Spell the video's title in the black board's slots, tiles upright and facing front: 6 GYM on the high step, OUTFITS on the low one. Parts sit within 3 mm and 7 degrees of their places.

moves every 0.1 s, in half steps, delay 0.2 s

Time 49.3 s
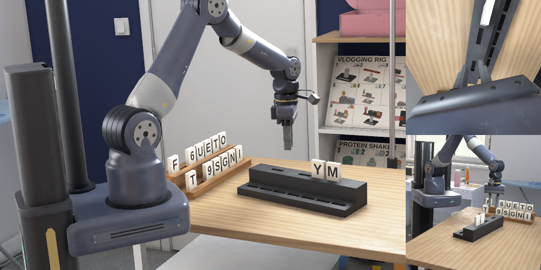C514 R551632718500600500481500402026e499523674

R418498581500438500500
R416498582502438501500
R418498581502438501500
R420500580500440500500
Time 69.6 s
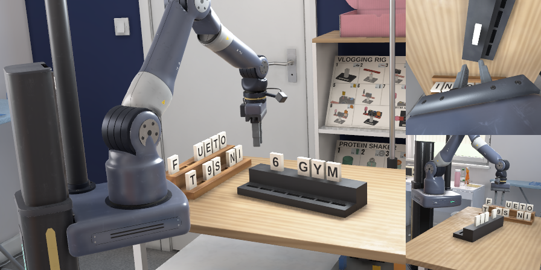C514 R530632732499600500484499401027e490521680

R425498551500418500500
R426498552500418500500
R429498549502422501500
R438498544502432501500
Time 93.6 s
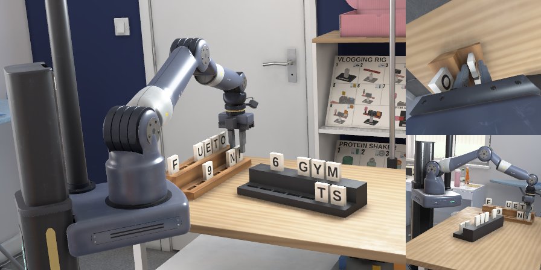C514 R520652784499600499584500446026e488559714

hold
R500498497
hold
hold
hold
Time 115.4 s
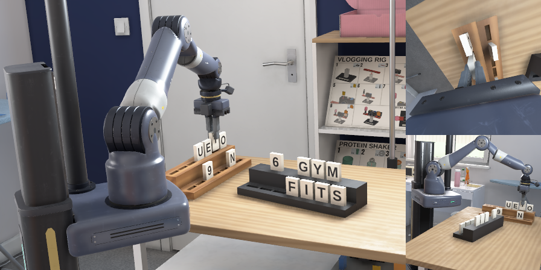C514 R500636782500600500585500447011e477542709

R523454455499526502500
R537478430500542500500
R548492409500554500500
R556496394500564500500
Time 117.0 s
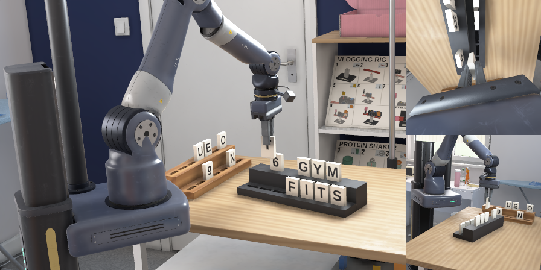C514 R540629709499600500447500415011e491515668

R506546485500508500500
R501528496
R498512499
R498504499
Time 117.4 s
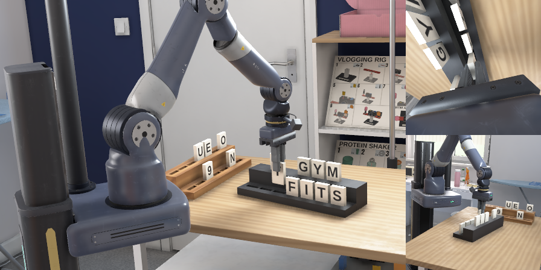C514 R545644701498600500433499426011e501522670

hold
hold
hold
hold
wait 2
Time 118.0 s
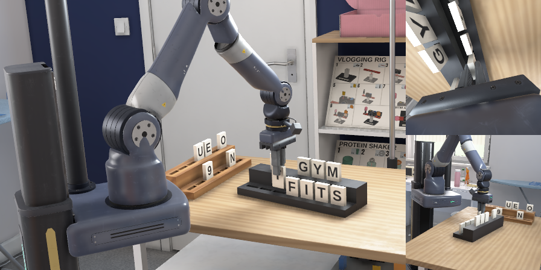C514 R544646701499600500433499426011e501522670

hold
R500502500500500497500
R500506500
R497508500
R498510499
R500510497
R500508497
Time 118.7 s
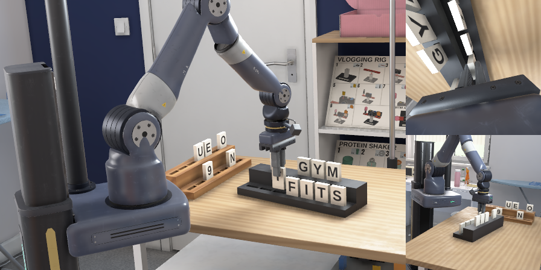C514 R544647702500600500433500426011e502523671

R498508499
R498510499
R500510497
R500510497
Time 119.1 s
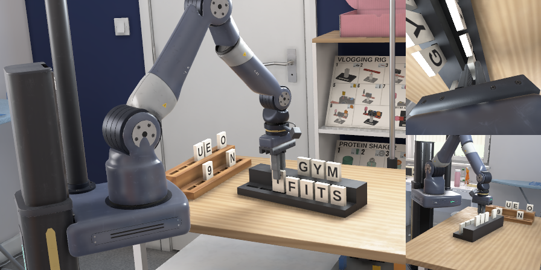C514 R544650702500600500433500426011e503524672

R500510500
R500508500
R500506500
hold
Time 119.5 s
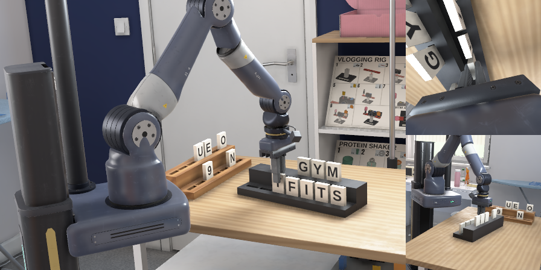C514 R544652701500600500433499426011e504525672

hold
hold
R498500499501500498515
hold
hold
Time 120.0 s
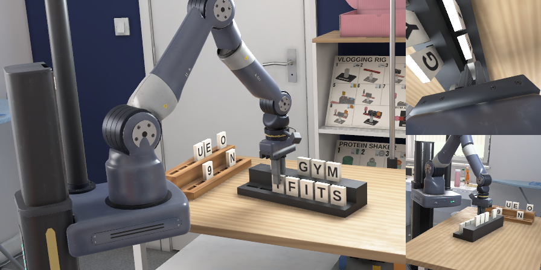C514 R544653701500600499433499426011e504526673

R500498497
hold
hold
hold
R498486499
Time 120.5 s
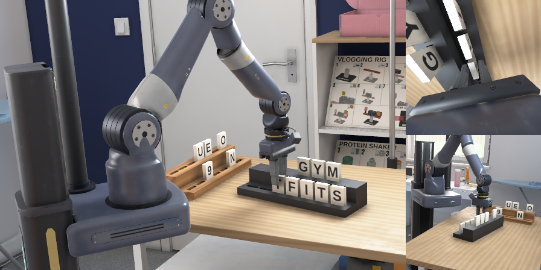C514 R544653701500600500433500426026e504526673

R498472499500498500500
R495446504500496500500
R488428509500490500500
R474422525500478500500
R455428544500462500500
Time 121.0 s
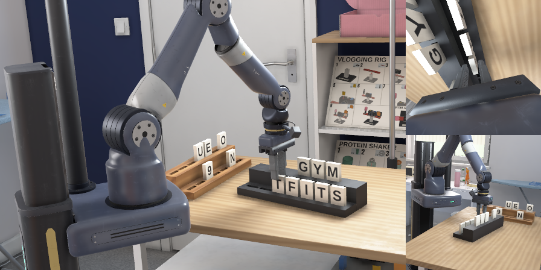C514 R544647702500600500434500425026e501523671

R439452562499448502500
R427472575499436502500
R422490582500432500500
R420496585502430501500
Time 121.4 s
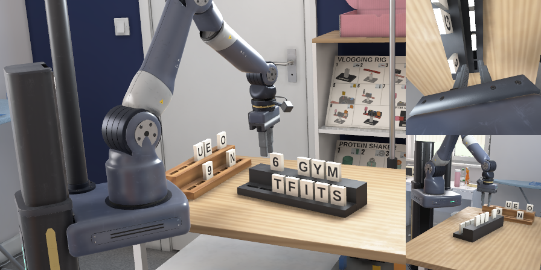C514 R535633711500600500456500410026e490516670

R418500584500428503500
R419500582499430502500
R420498585502430501500
R419498582502430501500
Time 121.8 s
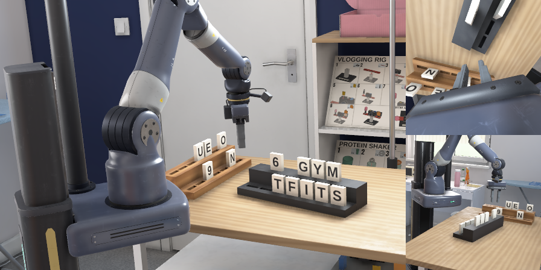C514 R518631729500600499507499400026e482516678

R420500580500430503500
R423500577500432503500
R434500568502442501500
R447502555502454501500
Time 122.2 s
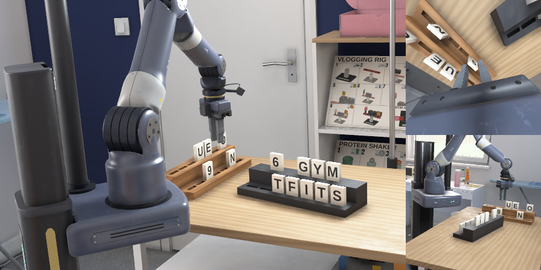C514 R501631748500600499557499418026e475520688

R463508537502468501500
R477514521500480500500
R490510507
R496504502502498501500
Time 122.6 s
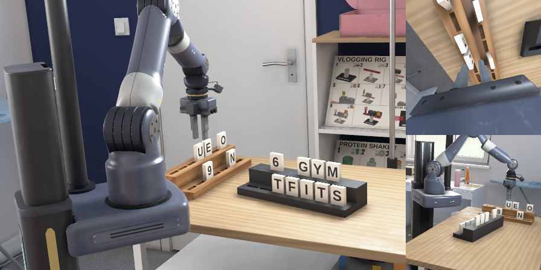C514 R489632760499600499582500443026e470524695

hold
hold
R501498498500500500500
hold
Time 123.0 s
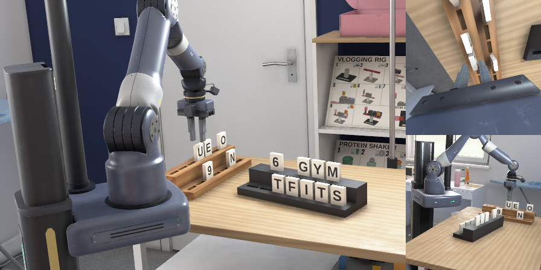C514 R488634762499600499584500447026e470525696

R500504497
R500512497
R500524497
R501534498
